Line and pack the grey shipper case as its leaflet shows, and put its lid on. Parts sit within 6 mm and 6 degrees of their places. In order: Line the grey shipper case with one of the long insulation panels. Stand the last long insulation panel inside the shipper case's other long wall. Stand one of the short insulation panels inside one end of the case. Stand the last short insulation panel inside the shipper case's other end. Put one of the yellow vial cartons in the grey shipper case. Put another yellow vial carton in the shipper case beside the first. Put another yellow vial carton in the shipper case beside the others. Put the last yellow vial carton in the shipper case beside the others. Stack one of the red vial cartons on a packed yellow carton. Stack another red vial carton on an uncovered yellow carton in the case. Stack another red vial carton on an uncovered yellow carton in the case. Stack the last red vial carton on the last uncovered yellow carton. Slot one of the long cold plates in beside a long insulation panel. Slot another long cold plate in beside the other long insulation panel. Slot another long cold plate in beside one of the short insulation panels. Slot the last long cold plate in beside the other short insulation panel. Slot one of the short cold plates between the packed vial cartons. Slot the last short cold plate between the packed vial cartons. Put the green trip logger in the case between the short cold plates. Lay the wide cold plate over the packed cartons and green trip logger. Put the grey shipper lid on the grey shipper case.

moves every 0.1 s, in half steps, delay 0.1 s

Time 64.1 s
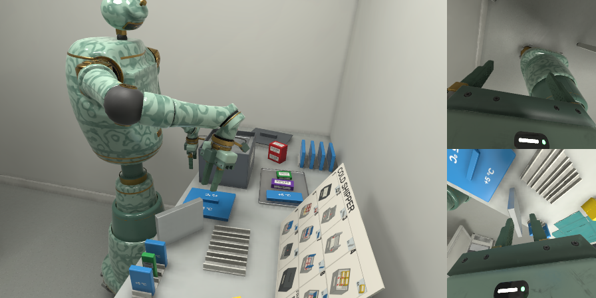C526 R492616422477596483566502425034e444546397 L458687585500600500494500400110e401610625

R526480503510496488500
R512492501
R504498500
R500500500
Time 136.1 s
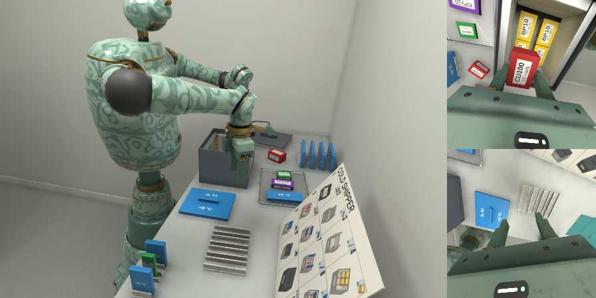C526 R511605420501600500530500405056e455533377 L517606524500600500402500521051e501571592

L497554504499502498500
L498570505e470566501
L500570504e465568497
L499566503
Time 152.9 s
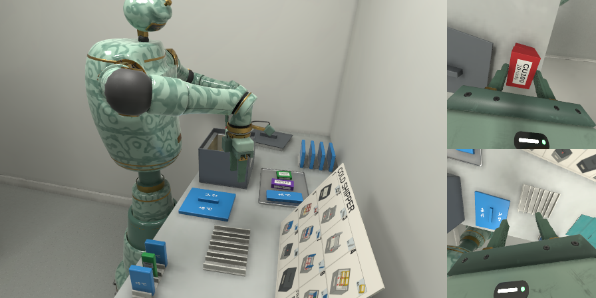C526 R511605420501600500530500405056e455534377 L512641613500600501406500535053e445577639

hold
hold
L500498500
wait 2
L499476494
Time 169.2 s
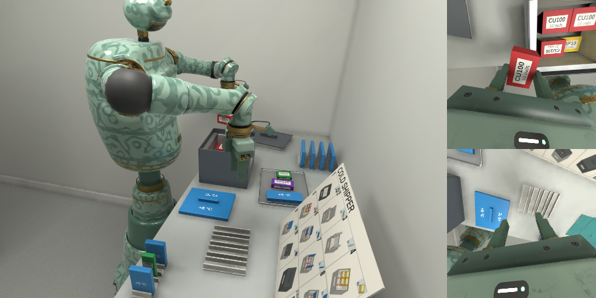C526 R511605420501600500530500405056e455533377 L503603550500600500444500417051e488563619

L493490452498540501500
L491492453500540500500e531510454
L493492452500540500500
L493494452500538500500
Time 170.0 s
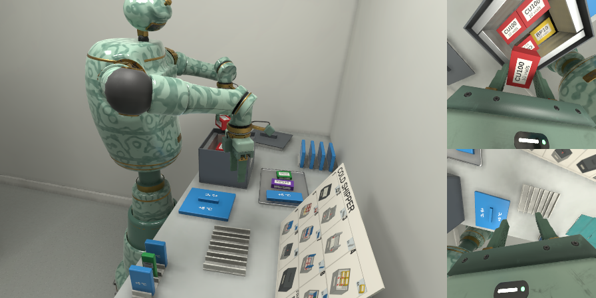C526 R511605420501600500530500405056e455533377 L500601530500600500408500461051e500566600

L492500451500538500500e519514447
L493502452500538500500e518500451
L493502452500540500500
L493502452500540500500
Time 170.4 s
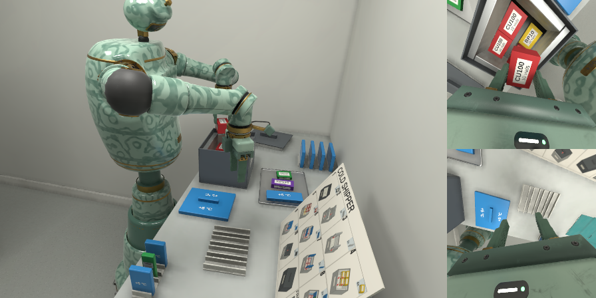C526 R511605420501600500530500405056e455534377 L499602520500600501401500489051e504567589

L490502452498540501500
L492504455497536499500e508502456
L493514463499530498500
L496524473500524500500
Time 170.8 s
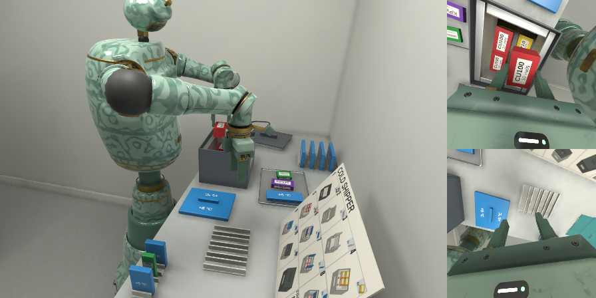C526 R511605420501600500530500405056e455534377 L497603511500600500401500516051e505568579

L497518486
hold
L498500501499500498500
hold
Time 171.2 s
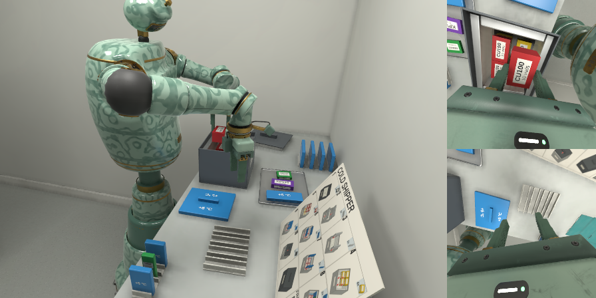C526 R511605420501600500530500405056e455534377 L497606509500600500402500521051e505571577

hold
L500526500
L500556500499500498500
L497572499e465572501
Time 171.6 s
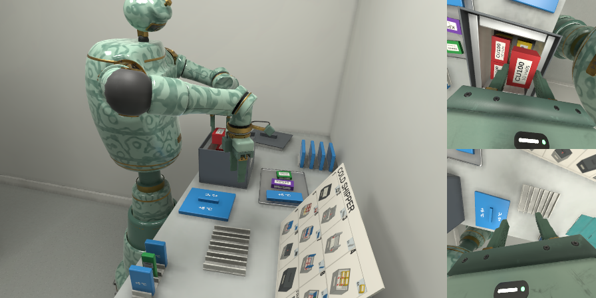C526 R511605420501600500530500405056e455534377 L497612509500600500402500521051e503576578

L497572499499500498500e461576501
L497568499e461566501
L498560501e463556502
L499550503e466546503
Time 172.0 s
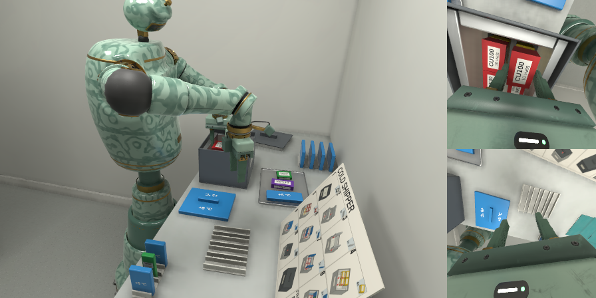C526 R511605420501600500530500405056e455533377 L497626509501600500402501521051e495590578

L497544504e469540504
L495532504e475528503
L495522504
L497510504
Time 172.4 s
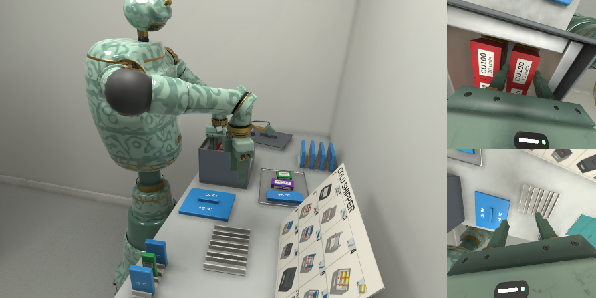C526 R511605420501600500530500405056e455533377 L496633509501600500402501521051e489597579

hold
hold
hold
L500498500500500500506
hold
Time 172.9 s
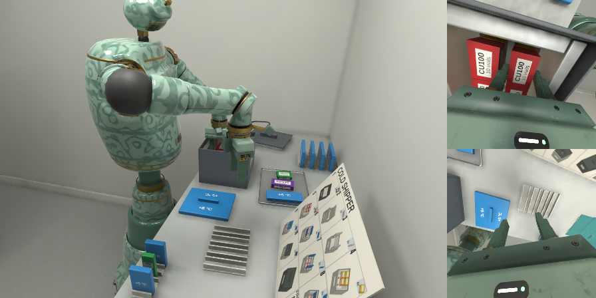C526 R511605420501600500530500405056e455533377 L496634510501600500402501521052e489597579

hold
hold
L498494501
L498482501
L498464501
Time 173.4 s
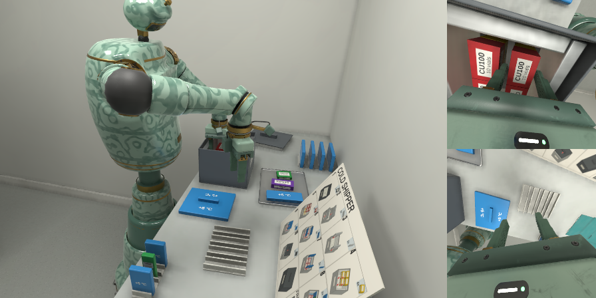C526 R511605420501600500530500405056e455533377 L496633510501600500402501521057e490596579

L500440500
L503422505500498500500e547434501
L505414515500496500500e546424509
L512428539500490500497e532432533
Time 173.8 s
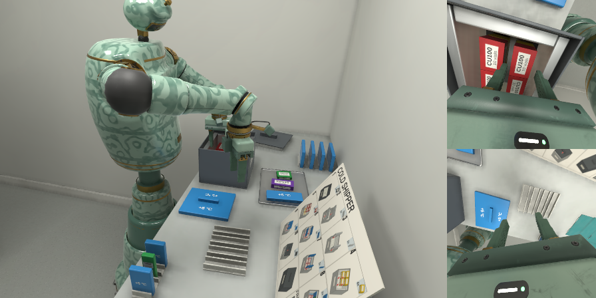C526 R511605420501600500530500405056e455534377 L496620510502600500402502520057e499583580

L523458571501482502500e505458569
L531484592501476502497e482482591
L533494600501474502500e468490595
L534500601501474502497e459494595
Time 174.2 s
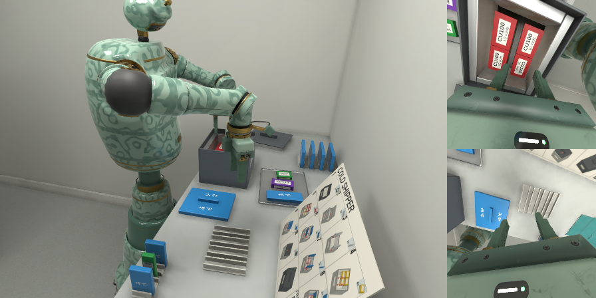C526 R511605420501600500530500405056e455533377 L501612526501600500400501507051e497577597

L535504599500474500500e454496589
L535508599500474500497e448500581
L535510599500474500500e445500574
L535516599502476499497e443500565
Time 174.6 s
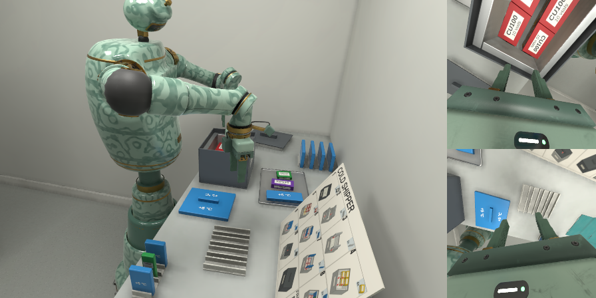C526 R511605420501600500530500405056e455534377 L509613546501600499401501488045e486577615

L532520598503476501500e442500559
L531524596501476502497
L533528595500474500500
L532536593502474499497
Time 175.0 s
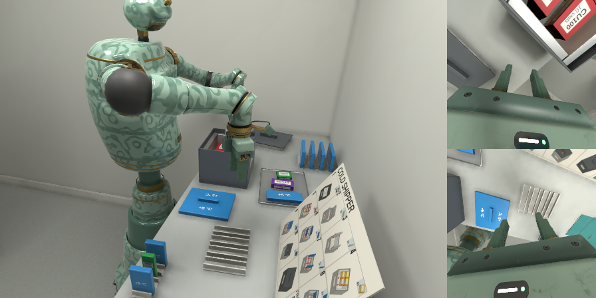C526 R511605420501600500530500405056e455533377 L516618567500600500405500470039e474577626

L529544588502478499500
L523550566500482500497
L513554540e474526501
L506544517502496499497
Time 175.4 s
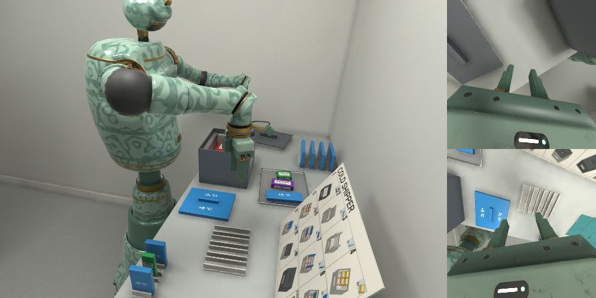C526 R511605420501600500530500405056e455533377 L522627583500600500410500456033e466579630

L500524504
L500504500
hold
hold
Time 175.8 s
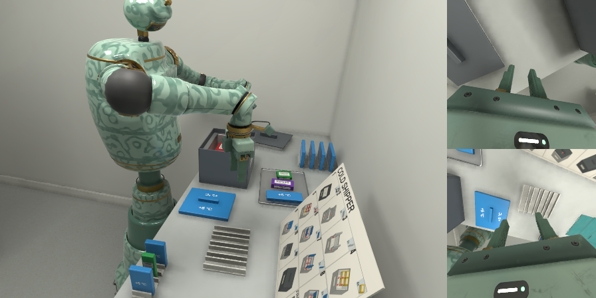C526 R511605420501600500530500405056e455533377 L522631585500600500411500455030e466581629

B500502498
B499506491
B499513480
B499521469
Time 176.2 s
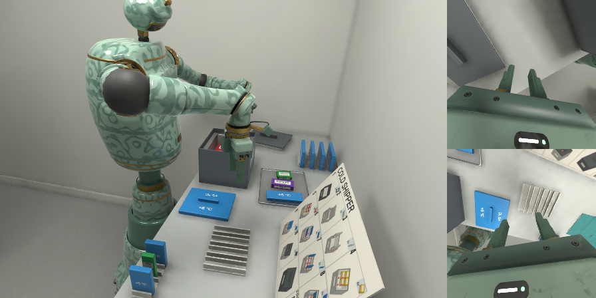C526 R509605419501600500527500404056e451533379 L524631584500600501409500458030e469581630

B498528460
B498534451
B498539443
B498544436
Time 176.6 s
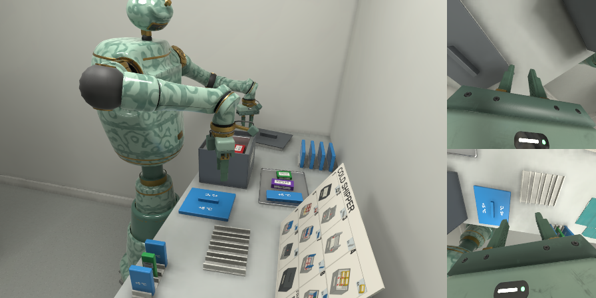C526 R496605422501600500514500401056e434533389 L534631582500600501404500471030e486581636

B498548430
B498551425
B498553422
B498556419
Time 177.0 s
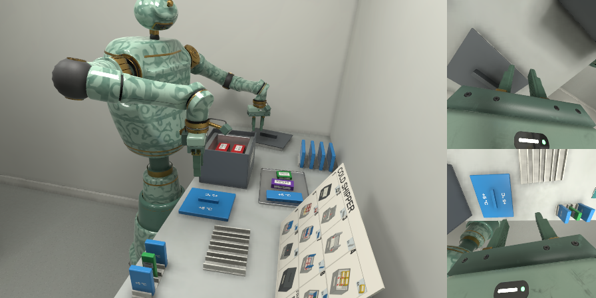C526 R477605428501600500492500400056e409533410 L548631577500600501400500492030e513581639

B499555421
B499554422
B498552424
B498549428
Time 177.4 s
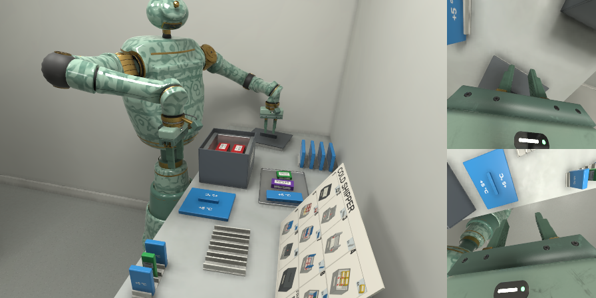C526 R459605439501600500470500405056e388533437 L562632568500600500401500515030e542581637

B498546433
B498541441
B498535449
B498528459
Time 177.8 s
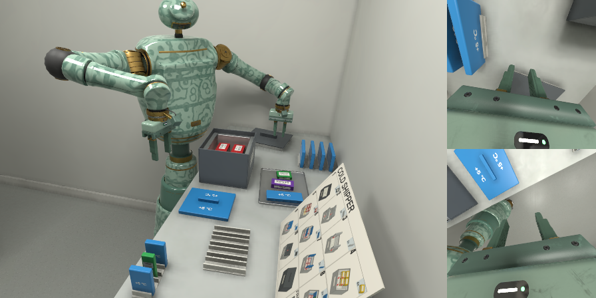C526 R447605451501600500453500412056e377533461 L572632559500600500405500532030e563581630

B498522467
B499515477
B500508488
hold
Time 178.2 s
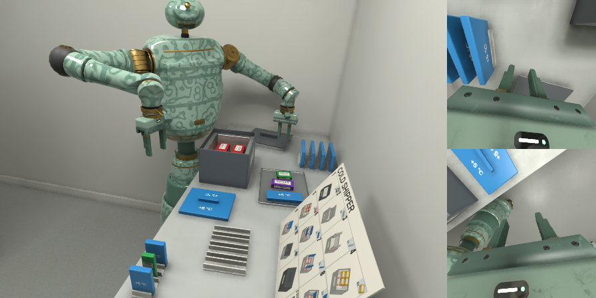C526 R443605456501600500447500415056e373533471 L575632555500600500408500539030e572581627

hold
hold
hold
hold
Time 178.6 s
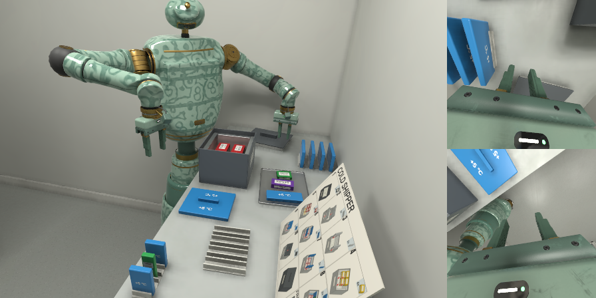C526 R443605455501600500447500415056e374533470 L574631555500600500408500539030e572581627

hold
hold
hold
hold
L506498500
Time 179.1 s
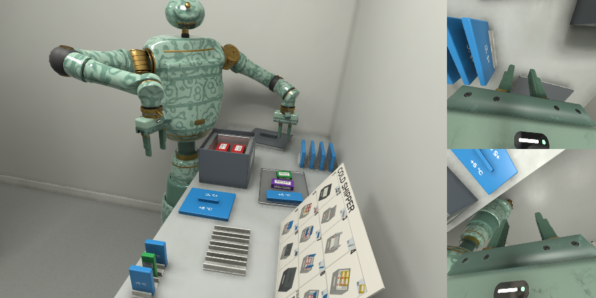C526 R443605455501600500447500415056e374533470 L574631555500600500408500539030e572581627

L533492492500494500500
L565484482500486500500
L592480475500482500500
L598486472500482500500
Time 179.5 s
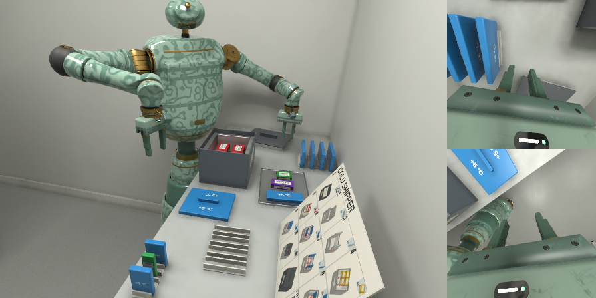C526 R443605456501600500447500415056e374533470 L584629552500600501406500533030e573580622

L578510479498486499500
L549534488498490499500
L519532497
L506514500
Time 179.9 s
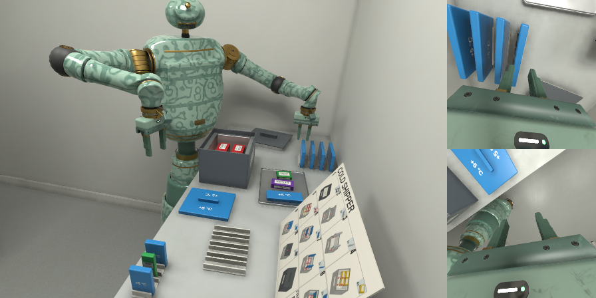C526 R443605455501600500447500415056e374533470 L598633549499600500403499524030e572582616

hold
hold
L501508496
L502518492500498500500
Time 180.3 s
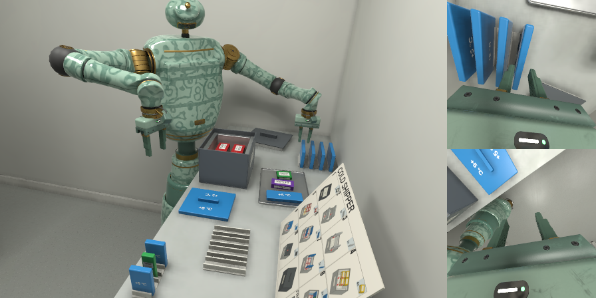C526 R443605455501600500447500415056e374533470 L598634548500600500403500524030e572582616

L502522492
L501522496
L500518500
L498510501
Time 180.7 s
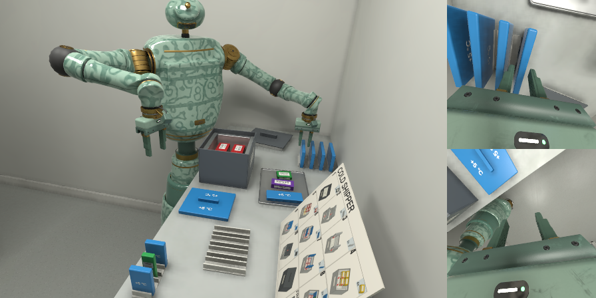C526 R443605455501600500447500415056e374533470 L599639547499600500403499523030e571584614

L499504502
hold
hold
L500498500500500500495
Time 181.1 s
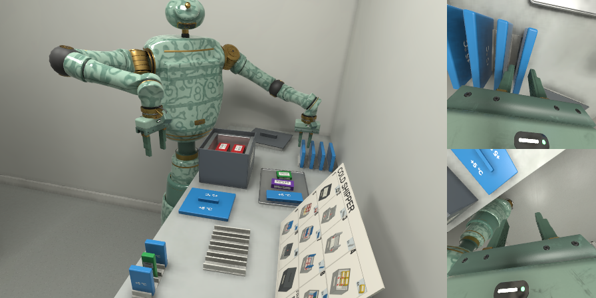C526 R443605455501600500447500415056e374533470 L599639547500600500403500523030e571585614

hold
L500498500500500500495
hold
L500500500500500500495
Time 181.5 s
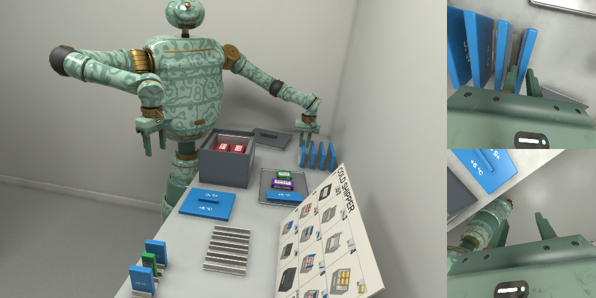C526 R443605455501600500447500415056e374533470 L599639547500600500403500523020e571584614

hold
L499500502500500500495
hold
L500500500500500500495
hold
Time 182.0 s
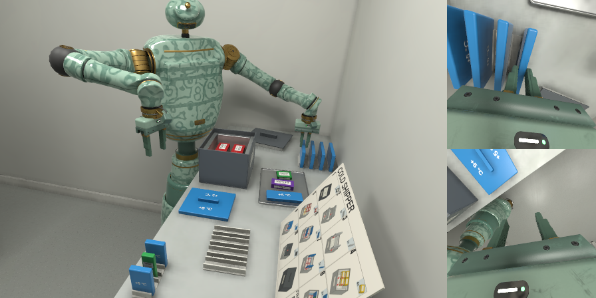C526 R443605456501600500447500415056e374533470 L599639547499600500403500523016e571584614

hold
L500500500500500500504
L499496502
L499474502
L496448499
L486422492
L469408485
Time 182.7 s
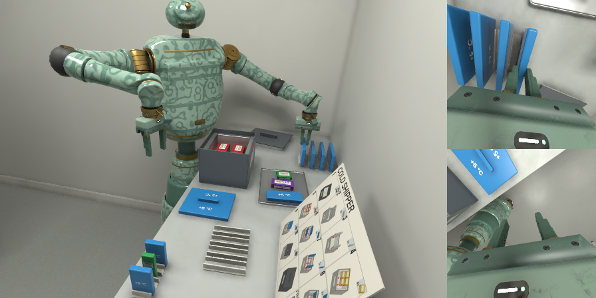C526 R443605455500600500447500415056e374533470 L598632547500600500403500523016e573580615

L446414477
L426426468500500500500e511474480
L414438465e508480471
L409442461
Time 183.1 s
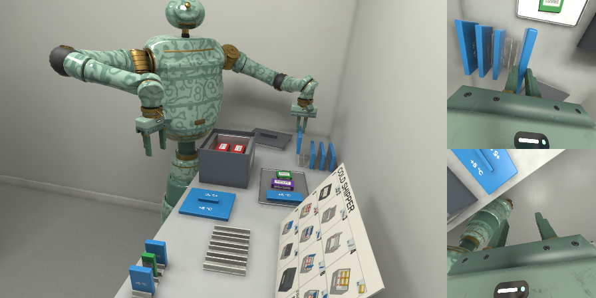C526 R443605455500600500447500415056e374533470 L586616542500600500403500523016e576574611

L409446461500500500500
L407450461
L403452460
L404456458
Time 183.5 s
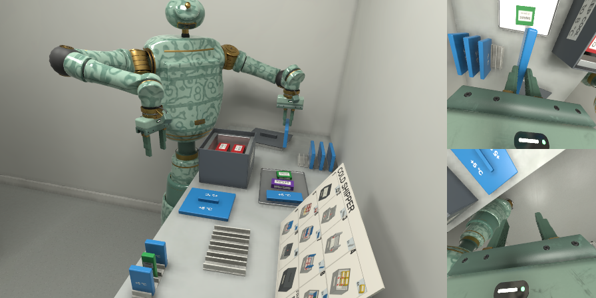C526 R443605455500600500447500415056e374533470 L567605534501600500403501523016e577567601

L402460457500498500500e492470428
L400462457e487472424
L399466459e481472423
L399468459e475470421
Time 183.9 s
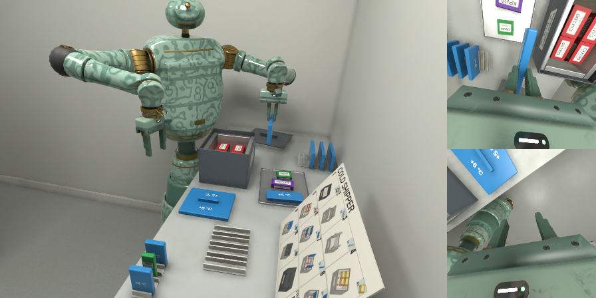C526 R443605455500600500447500415056e374533470 L547598525501600500402501522016e575561586

L401474459e469472421
L407480461e464476424
L423496469e468490442
L445512479500498500500e473508460
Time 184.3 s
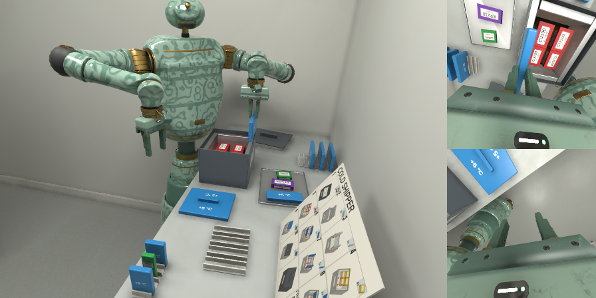C526 R443605455500600500447500415056e374533470 L527593516501600500402501522016e568556571

L474512489e486510482
hold
hold
hold
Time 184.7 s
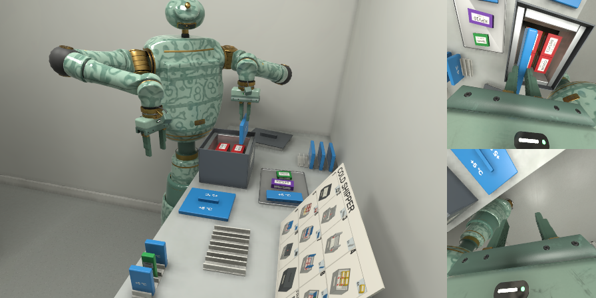C526 R443605455501600500447500415056e374533470 L522595514501600500402501521016e566558568

L503522497499502502500
L506544493501502504500
L505554495
L505550497
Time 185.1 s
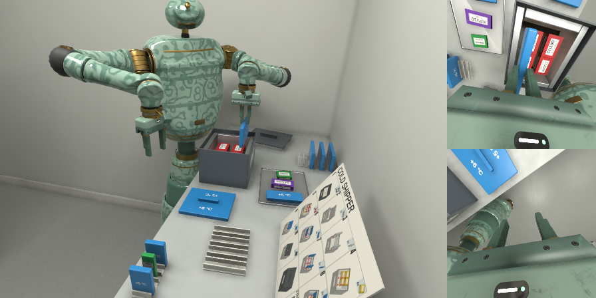C526 R443605455501600500447500415056e374534470 L523601513499600501402498522016e565564569

L506542500499500498500e491542510
L508532500
L506528500
L502528501
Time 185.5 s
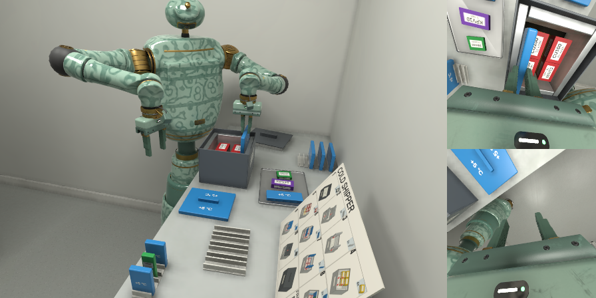C526 R443605455501600500447500415056e374533470 L524610513499600500402499522016e564572571

L499532502
L500534500
L500540500
L499540502
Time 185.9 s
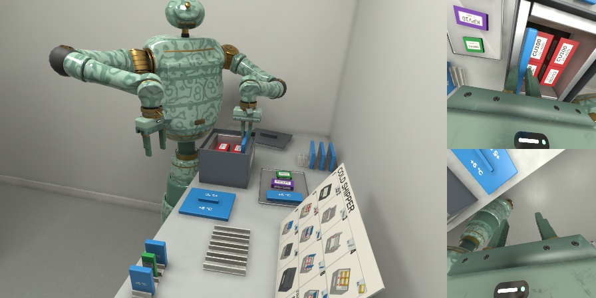C526 R443605455501600500447500415056e374533470 L524617513499600500402499522016e562577573

L499534502
L499524502e490526508
L499512502
hold
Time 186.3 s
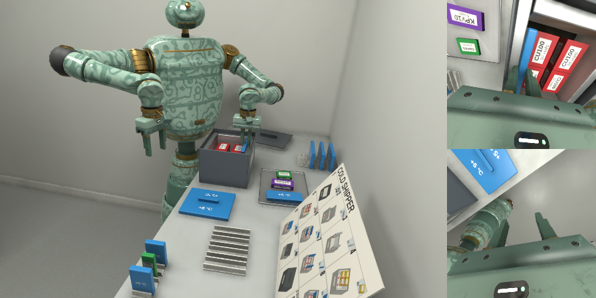C526 R443605455501600500447500415056e374533470 L524624513500600500402500522016e560582574

hold
L500500500500500500510
L500500500500500500505
hold
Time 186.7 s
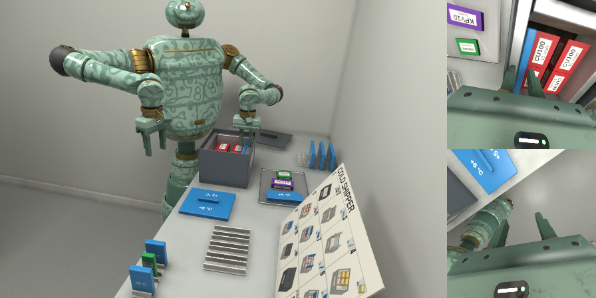C526 R443605455501600500447500415056e374533470 L524624513500600500402500522021e560582574

hold
L499494502
L499484502
L504466501
L512446503
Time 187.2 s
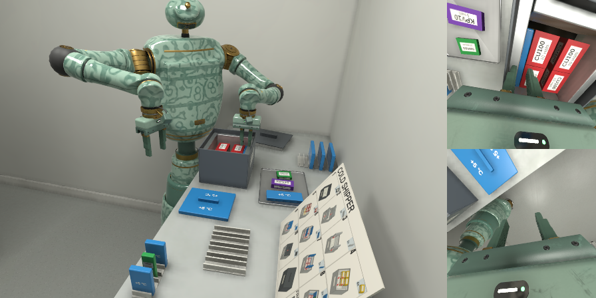C526 R443605455501600500447500415056e374533470 L524622513500600500402500522021e561580573

L534450513
L569474527e536484545
L594498537499502502503e535504565
L603506540e531508570
